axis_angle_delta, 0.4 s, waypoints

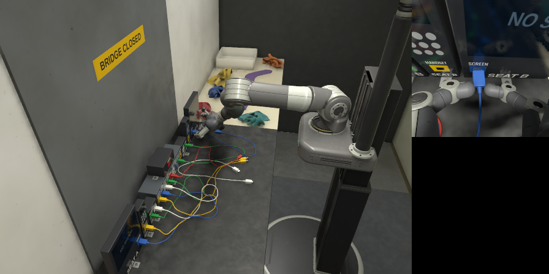R 695 -183 48, 75 -4 -66, -1 -100 5, 14, tips 0 -21 158, 30 126 155, 0 16 160, -30 126 155. Camera 225 1206 1047, 24 -78 -58, -96 -27 -3

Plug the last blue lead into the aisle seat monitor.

position: 1.2 0.1 -0.2; rotation: 0.60 -0.79 -0.10 0.3; gripper: 0.0; thumb: 0.0 0.9 -0.4; index: 0.0 -0.1 0.0; middle: 0.0 -1.3 -0.6; ring: 0.0 0.1 0.0
